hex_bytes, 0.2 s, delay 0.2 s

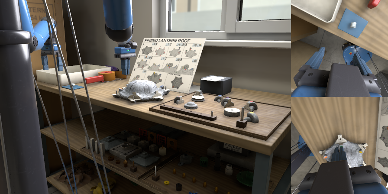R -100 188 1203, 0 100 -1, 73 0 69, 5. L -491 175 1285, 0 100 0, 90 0 -44, 94. Base. Camera 296, 0 25 97, 100 1 0

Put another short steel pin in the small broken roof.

85C80B86B800800800FFF800800800800800800000800800800
